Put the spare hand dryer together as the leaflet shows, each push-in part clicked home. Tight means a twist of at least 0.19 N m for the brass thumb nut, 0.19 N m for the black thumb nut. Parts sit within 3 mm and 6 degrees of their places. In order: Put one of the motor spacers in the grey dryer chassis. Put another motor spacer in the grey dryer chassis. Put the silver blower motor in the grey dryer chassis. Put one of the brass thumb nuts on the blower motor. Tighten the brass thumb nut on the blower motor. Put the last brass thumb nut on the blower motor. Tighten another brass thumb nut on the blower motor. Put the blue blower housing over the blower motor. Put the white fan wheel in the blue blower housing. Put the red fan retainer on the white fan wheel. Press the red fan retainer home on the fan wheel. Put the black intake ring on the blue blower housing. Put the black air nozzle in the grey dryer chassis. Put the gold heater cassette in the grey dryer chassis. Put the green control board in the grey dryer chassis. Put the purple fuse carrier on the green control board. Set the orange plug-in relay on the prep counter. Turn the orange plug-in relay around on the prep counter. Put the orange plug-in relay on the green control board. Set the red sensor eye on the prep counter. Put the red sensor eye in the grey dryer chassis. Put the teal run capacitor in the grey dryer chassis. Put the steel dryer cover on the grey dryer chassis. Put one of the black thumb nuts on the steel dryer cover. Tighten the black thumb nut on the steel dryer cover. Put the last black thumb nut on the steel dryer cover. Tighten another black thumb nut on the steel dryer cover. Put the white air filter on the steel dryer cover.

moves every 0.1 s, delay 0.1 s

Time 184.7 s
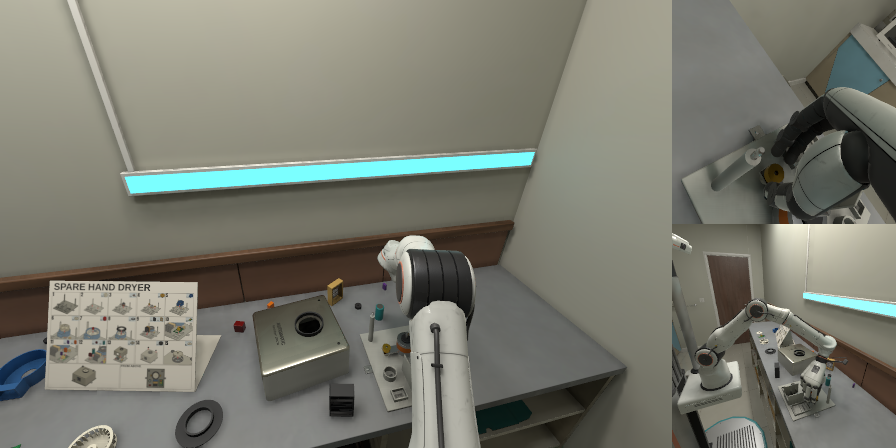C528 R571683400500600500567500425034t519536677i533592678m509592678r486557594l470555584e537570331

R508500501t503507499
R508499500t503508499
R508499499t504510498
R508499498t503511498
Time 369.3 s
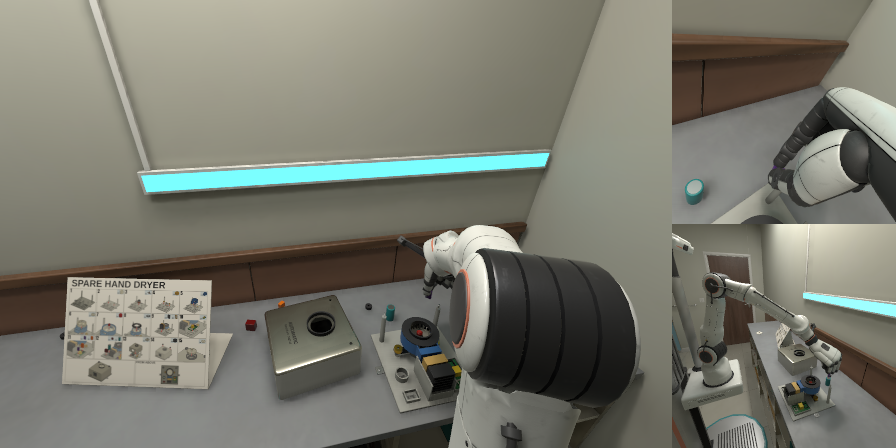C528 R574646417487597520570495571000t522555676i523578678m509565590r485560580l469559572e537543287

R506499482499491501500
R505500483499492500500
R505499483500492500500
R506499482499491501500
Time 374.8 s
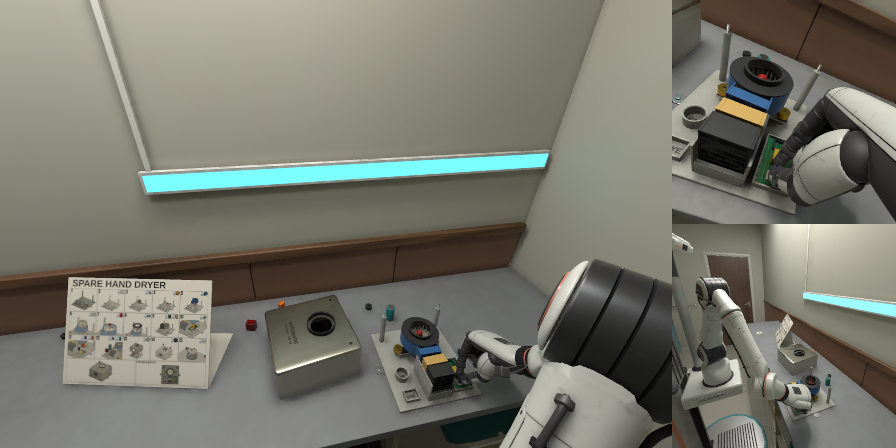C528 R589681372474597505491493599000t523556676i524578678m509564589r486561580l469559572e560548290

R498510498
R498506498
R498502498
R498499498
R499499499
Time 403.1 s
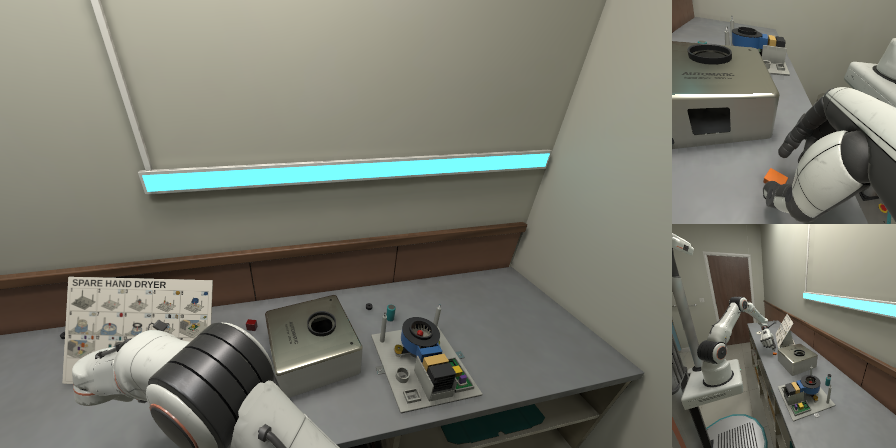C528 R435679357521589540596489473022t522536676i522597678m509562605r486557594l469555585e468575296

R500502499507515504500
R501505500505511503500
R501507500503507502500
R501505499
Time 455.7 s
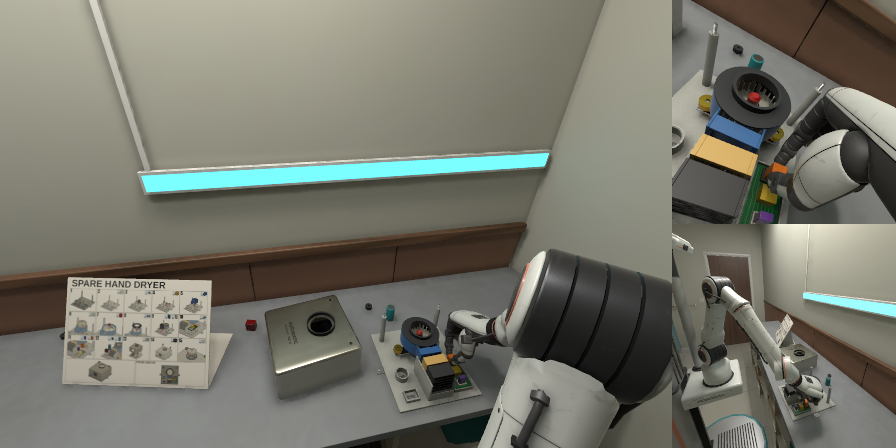C528 R585679385488599500493499600001t522550676i523580678m509564589r485561579l469559572e553547293

R499511499t505546478i507455475
R499513499m500500499r500500499
R500514499l500500499
R500515499
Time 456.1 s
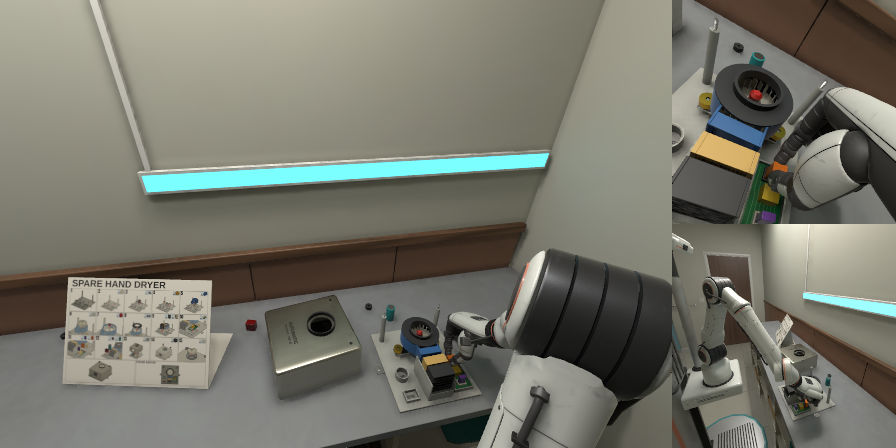C528 R585681386488599500493499600000t522552676i523580678m509564590r486561580l469559573e554548294

R500515499
hold
hold
R500511499
R500506499
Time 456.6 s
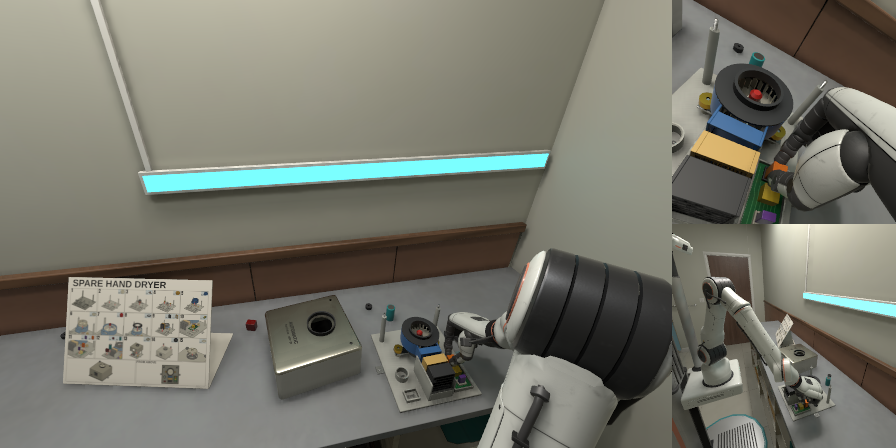C528 R585681386488599500493499600000t522552676i523580678m509564589r486561579l468559572e554548294

R500502499
R500498499
hold
R500498499
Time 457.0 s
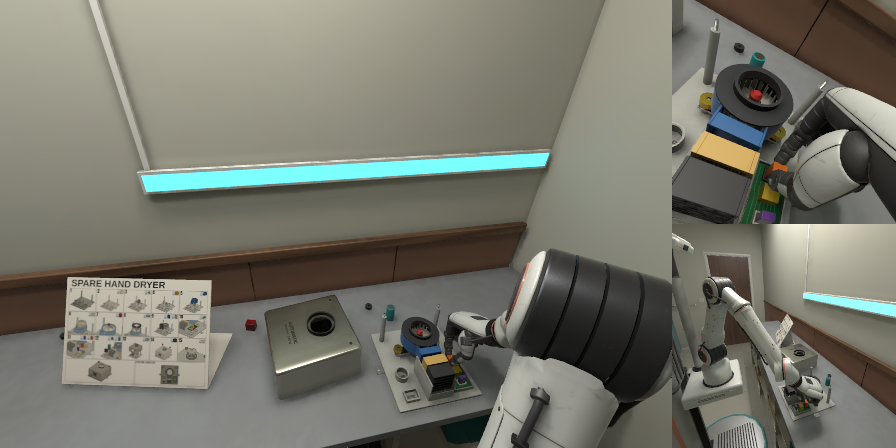C528 R585680385488599500492499600000t521552676i523580678m509564589r486561579l468559572e553547293

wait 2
Rt503524491i504476490
Rt500501500i500499500
Rt500499500i500501500
Rt500499500i500501500
Rt500499499i500501499
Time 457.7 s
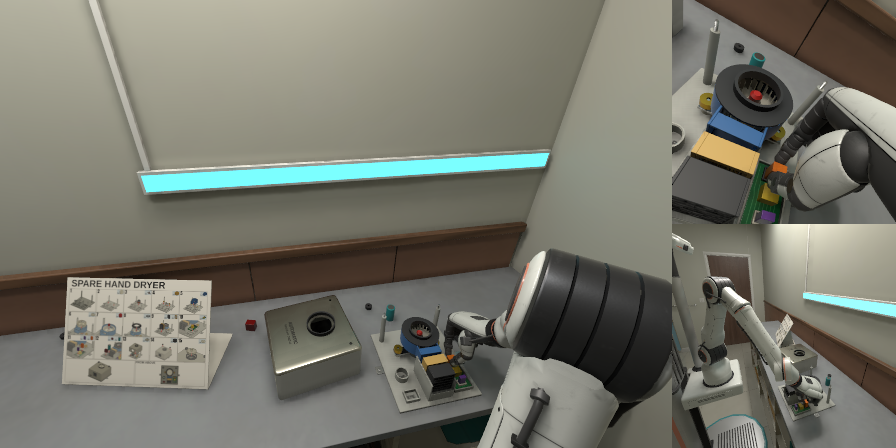C528 R585680385488599500493499600003t521550676i523584679m509564589r486561579l468559572e553547293

Rt500498499i500501499
Rt500494500i499505499m500498504r500500504l501498504
Rt500495501i499506500m500497507r500498505
Ri499504500m500499511r500497510l501497508
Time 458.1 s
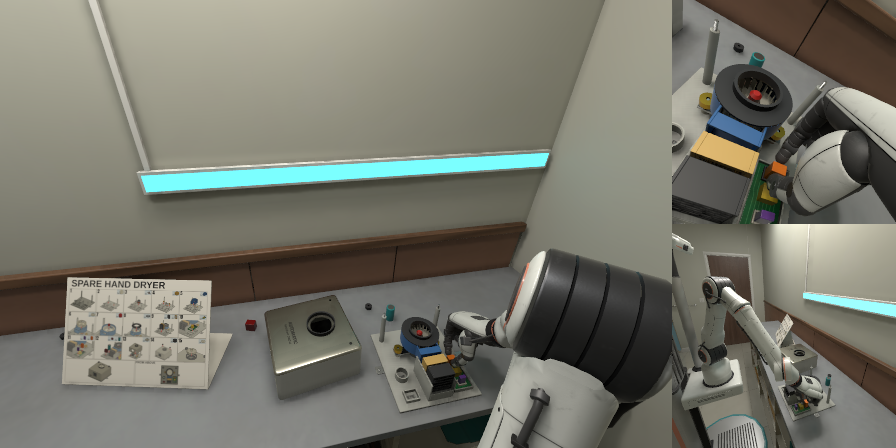C528 R585680385488599500493499600007t521546676i522587677m509562592r486560582l469558575e553547293

Rm500501507l500499505
Ri500499500m500500504r500500505l500500504
Rm499500503r500500503l501500502
Rm499500503r500500503l501500502
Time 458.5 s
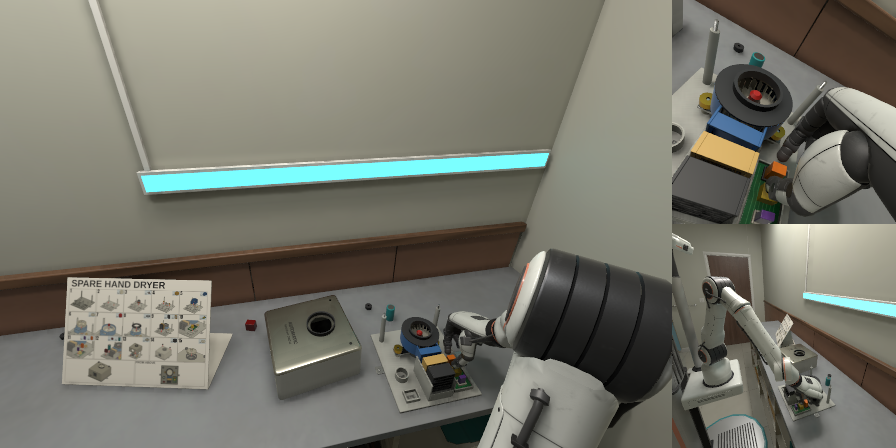C528 R585680385488599500493499600010t521544676i522590678m509561601r486558591l469556582e553547293

Rm500500503l501500502
Rm500500503l501500502
R500497500
R500493500r500499501l500499501
R499490500
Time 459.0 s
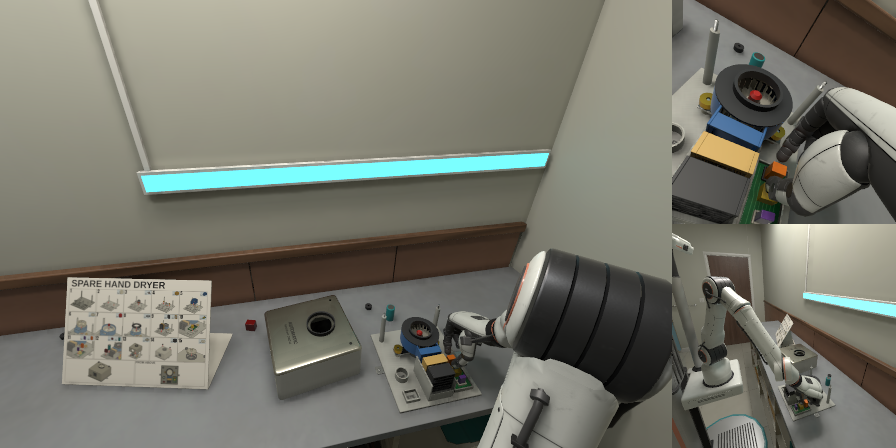C528 R585680385488599500493499600010t521544676i522589678m509561605r486558593l470556584e553547293

R499488499
R500490499l501500500
hold
hold
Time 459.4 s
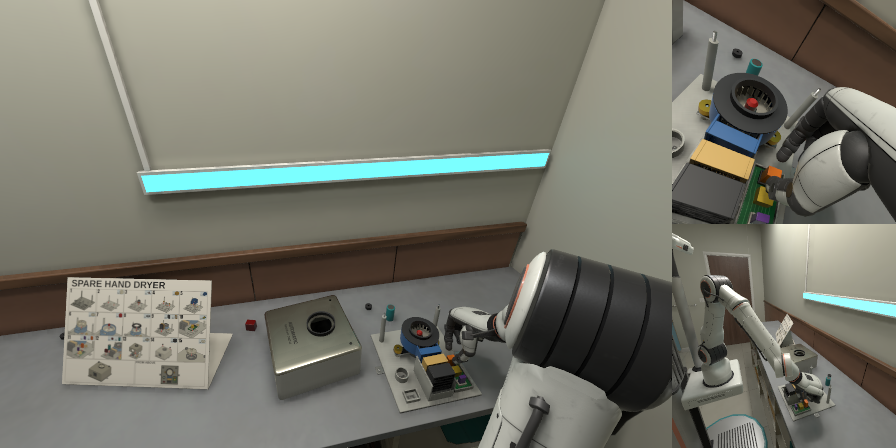C528 R585675385488599500493499600010t521544676i522589678m509561605r486557594l469555584e551546290

hold
R499492500t500494500i499506500
R499483500t500490500i499510500
R496471500500499500500
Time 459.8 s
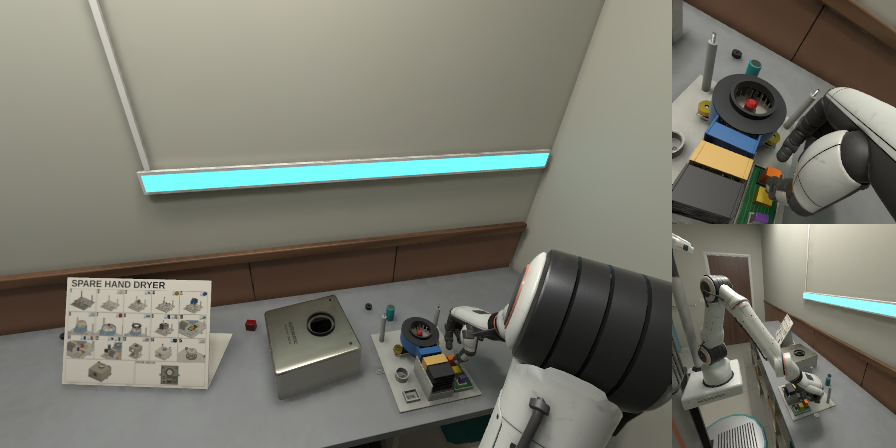C528 R585673385488599500493499600015t521540676i522592678m509562605r486557594l470555584e550545289

R492463501500498500500
R481459505499495500500
R470462508499492500500
R459473511499490500500
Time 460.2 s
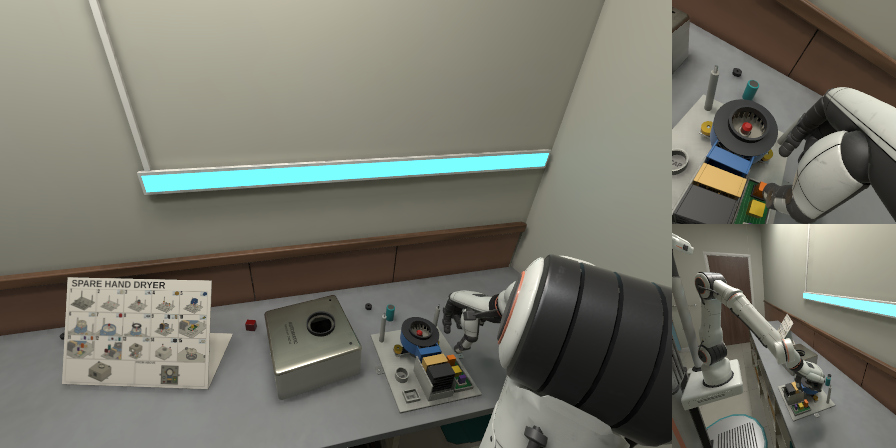C528 R579657387489599499487500599025t521534676i521599678m509562605r486557594l470555584e543542282

R452485512499489501500
R448494513499487501500
R447498514499487501500
R448500513499487501500
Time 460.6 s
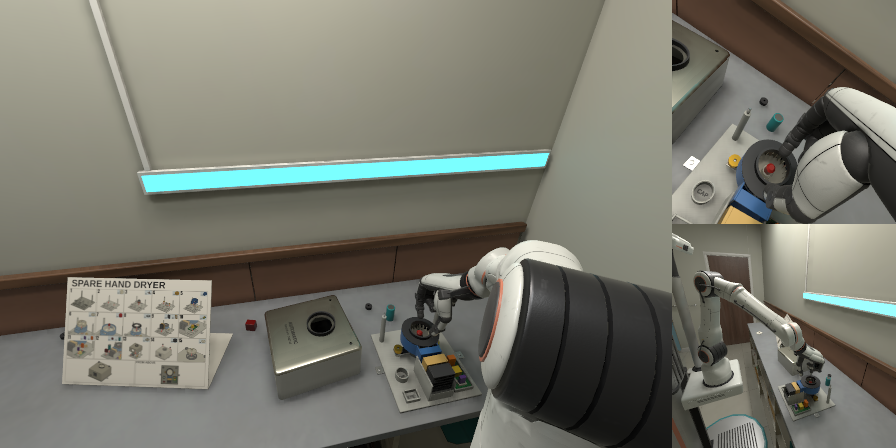C528 R558651392490599495470501595025t521534676i521599678m509562605r486557594l470555584e539542282

R447500513500487502500
R447500513500487502500
R448500513500487502500
R447500513499487502500
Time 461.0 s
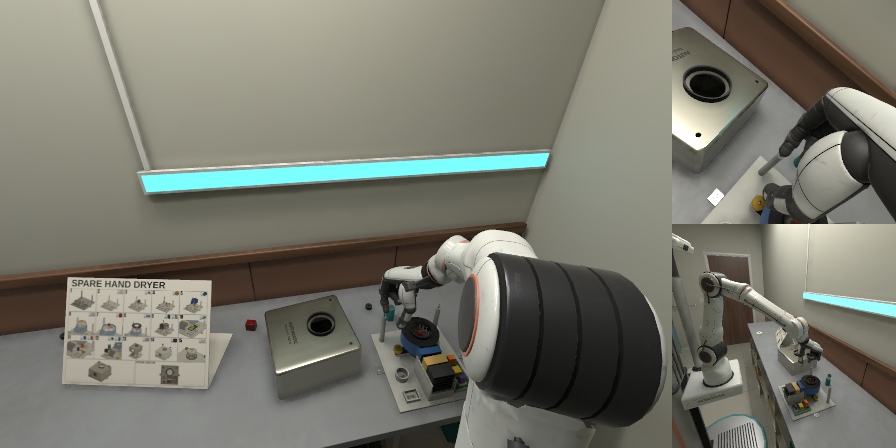C528 R535651398490599492452503588025t521534676i521599678m509562605r486557594l470555584e537543288

R447499514499488502500
R447500514500488502500
R448500513500487503500
R448500513500487503500
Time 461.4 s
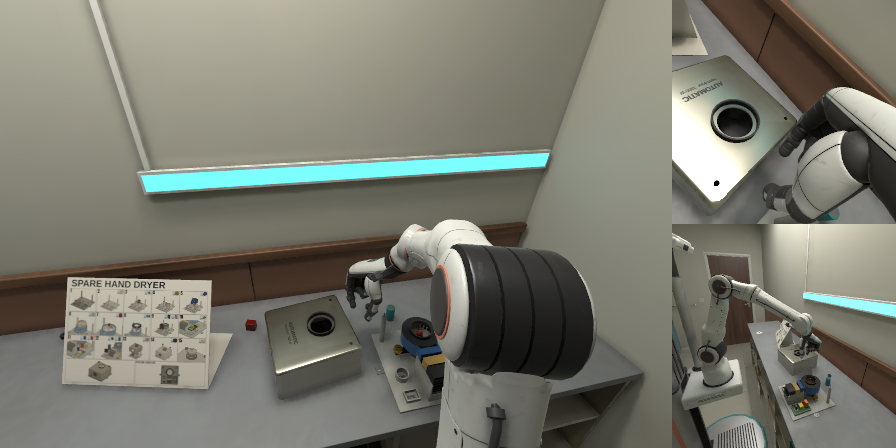C528 R513651404491599488436504577025t521534676i521599678m509562605r486557594l470555584e534546297

R447500513500487503500
R448500513500488503500
R449500513499488503500
R448500513499488503500
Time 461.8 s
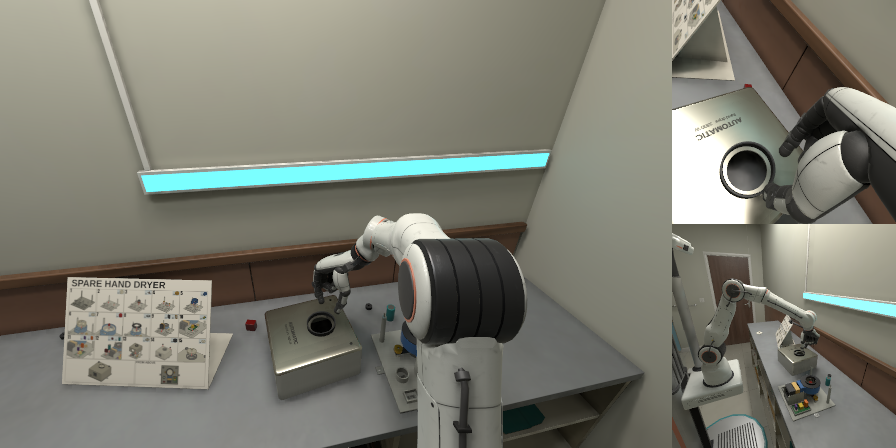C528 R490651409492598485422503563025t521534676i521599678m509562605r486557594l470555584e528551308

R447500514500487503500
R447500513500487503500
R448500513500488503500
R449500513499488503500
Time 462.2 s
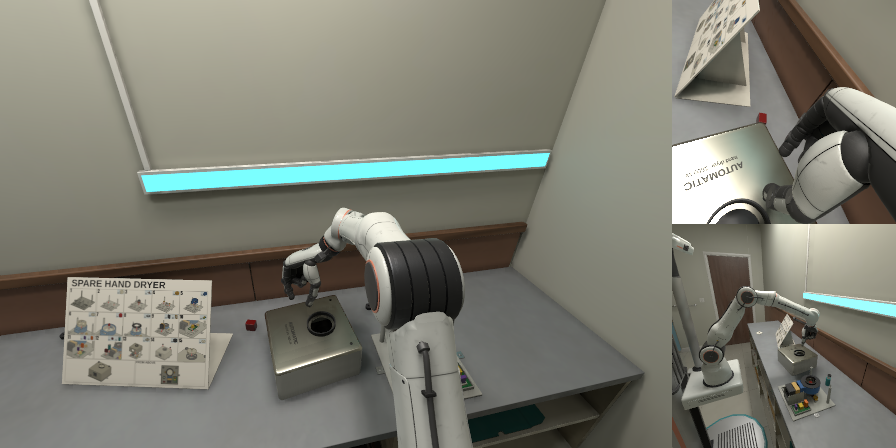C528 R467651415493598481411502546025t521534676i521599678m509562605r486557594l470555584e520561321

R449501513499488504500
R450506513499489504500
R453513512500489504500
R458524511500490504500
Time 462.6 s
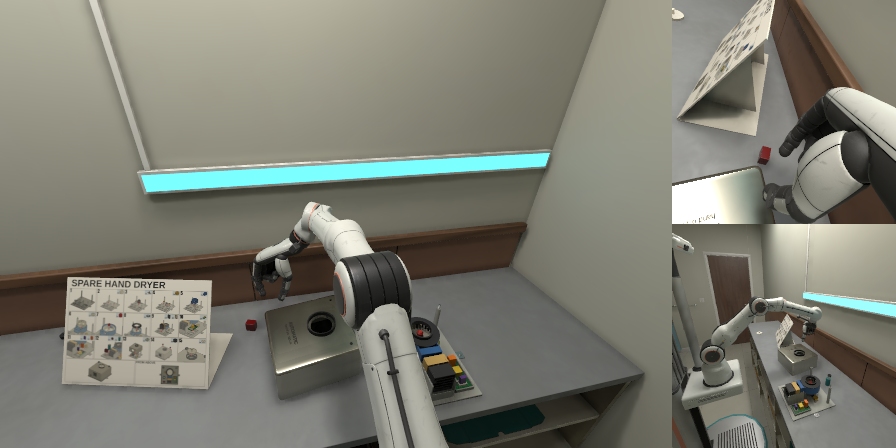C528 R447652420493597478405500531025t521534676i521599678m509562605r486557594l470555584e512573331

R466534509500492503500
R476543506499495503500
R486545503500497502500
R495537502
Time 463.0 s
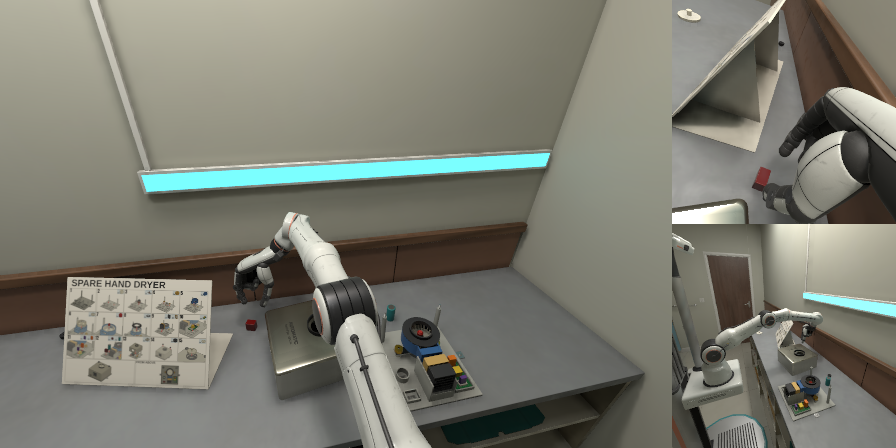C528 R431669424494597475402498517025t521534676i521599678m509562605r486557594l470555584e503598343

R499525501
R502512500
R502504500
hold
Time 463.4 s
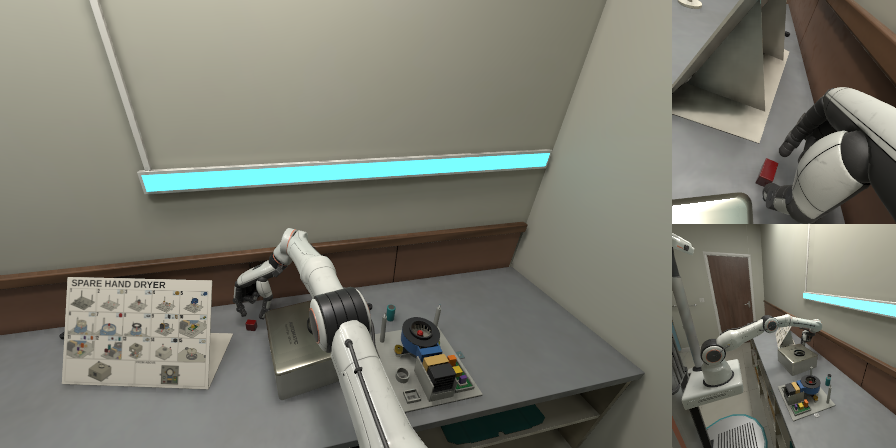C528 R430678424493597476401497517025t521534676i521599678m509562605r486557594l470555584e503601343

hold
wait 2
R502499499
R503498499
hold
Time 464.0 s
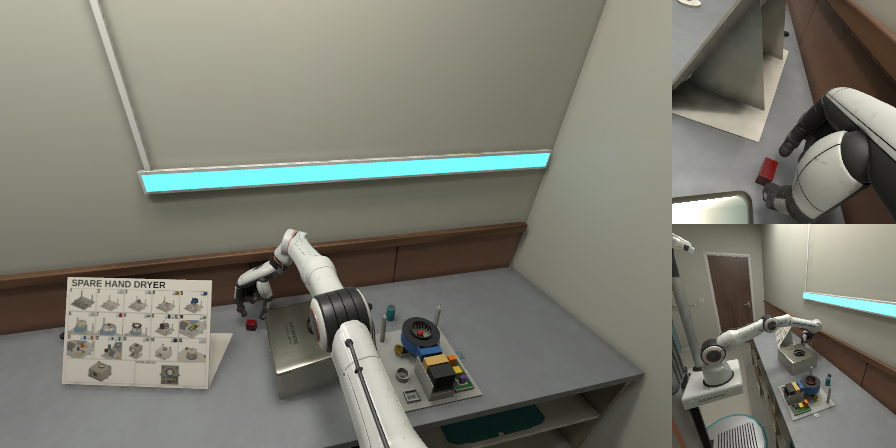C528 R430679425493597476402497517025t521534676i521599678m509562605r486557594l470555584e503600343

hold
hold
R497503494500502501500
R493507491500504501500
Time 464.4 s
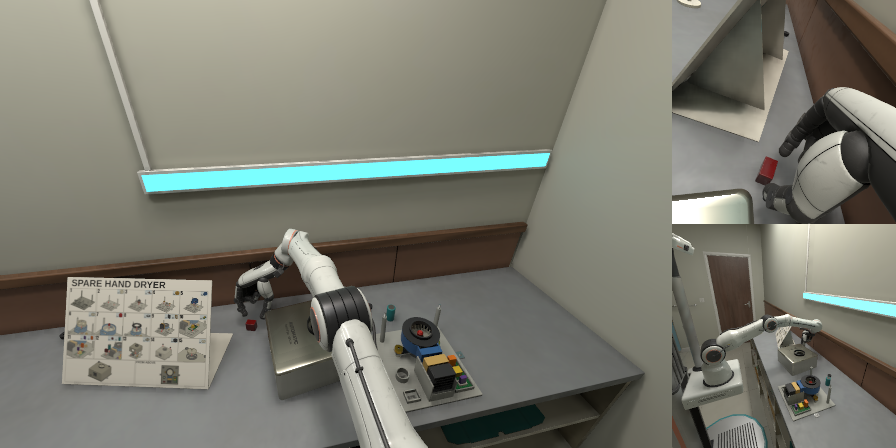C528 R429679424492597476402496518025t521534676i521599678m509562605r486557594l470555584e503599343

R494510492
R497512496500501500500
R500511498
R501507498
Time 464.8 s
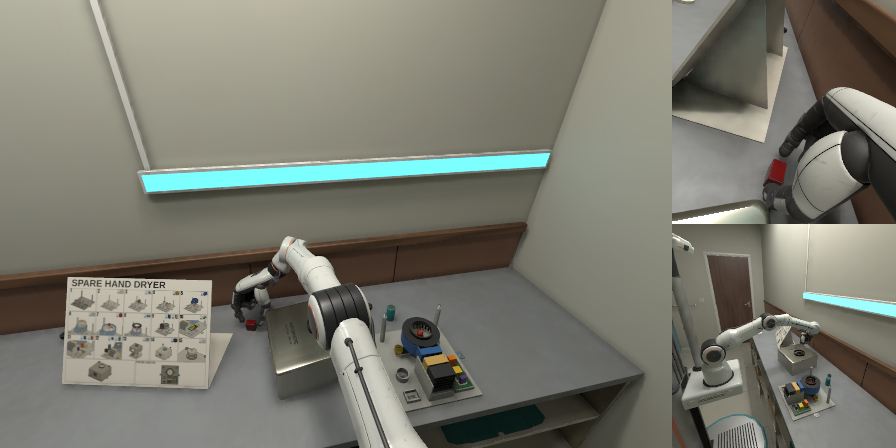C528 R427684422491597476402496521025t521534676i521599678m509562605r486557594l470555584e502597342

R501503499
hold
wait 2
Rt501506500i500496500
hold
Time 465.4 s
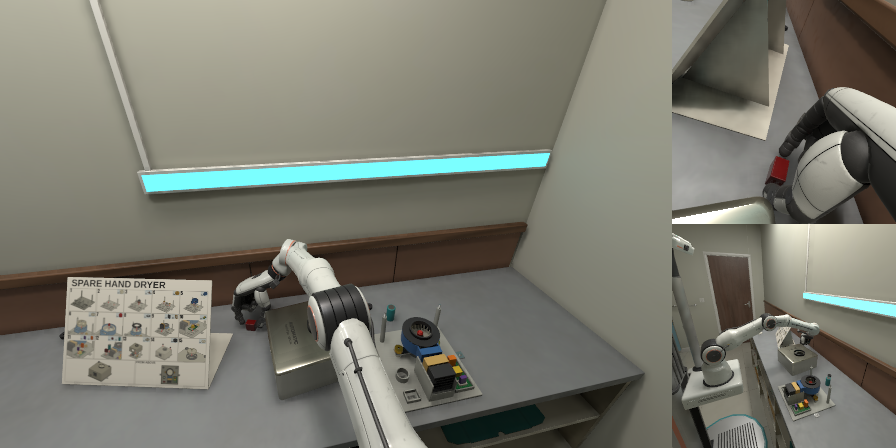C528 R427685422491597476402496521025t521534676i521599678m509562605r486557594l470555584e502598342

Rt500505500i500495500
Rt500504500i500495500
Ri500495500
Rt500503500i500495500
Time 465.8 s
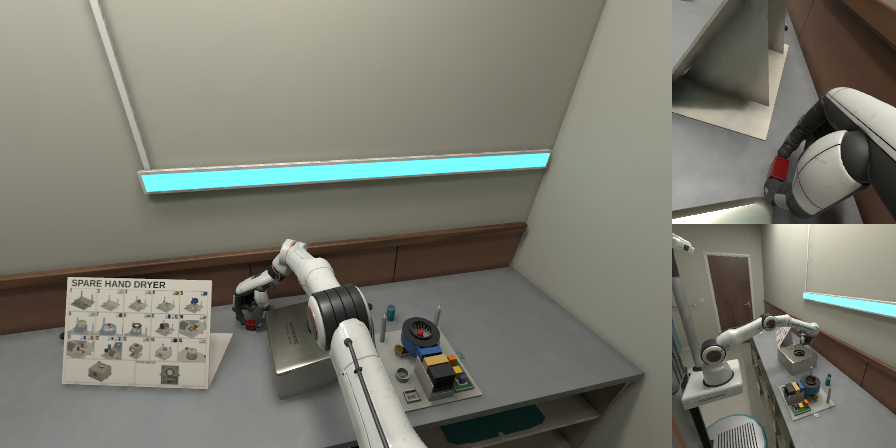C528 R427685422491597476402496521016t521540676i522594678m509561605r486557594l470555584e502598342

Rt500501499i500498499
Rt500506498i500494498m500500498r500501497l500501498
Rt501511497i501490497m500500495r500500496l501500496
Rt501512497i501489497r500500496l501501496
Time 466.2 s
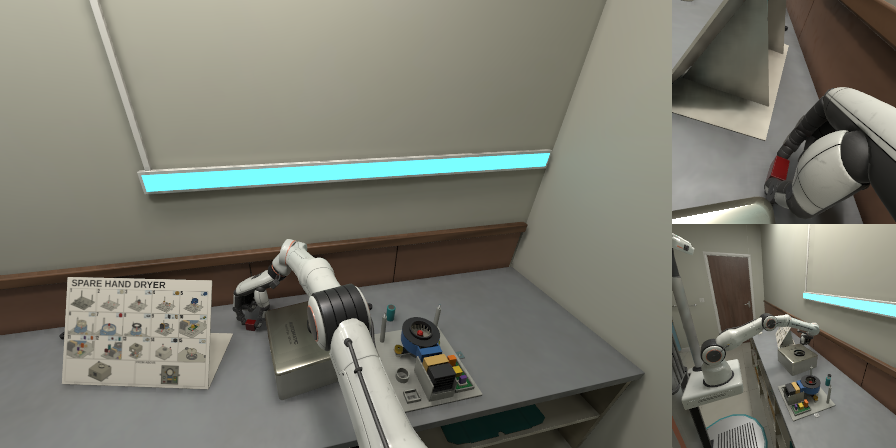C528 R427685422491597476402496521014t522541676i522591678m509562605r486557593l470556584e502598342

Rm500500495r500500496l501501496
Rm500500496r500500496l501501496
Rm500500496r500501496
Rm500500496r500501496l500501497
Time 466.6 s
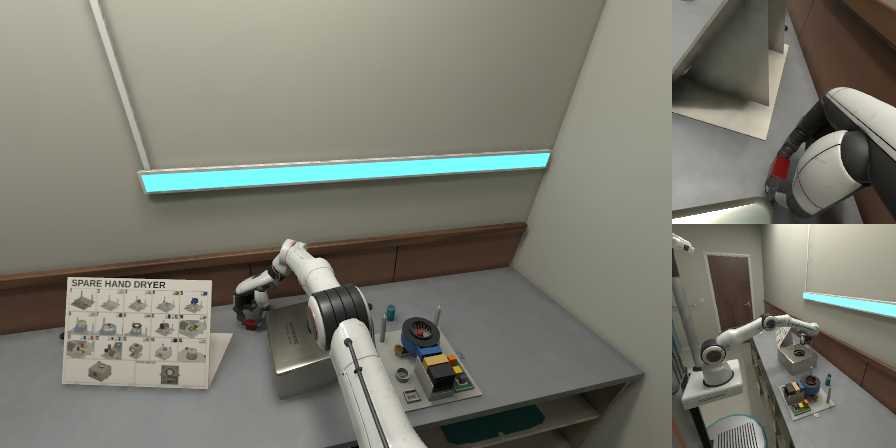C528 R427685422491597476402496521012t522542676i521591678m509562598r486557588l470557578e502598342

Rm500500496r500501496l500501497
R501495499m500500496r500501496l500501497
R501489499m500500496r499501497l500501497
R501479499
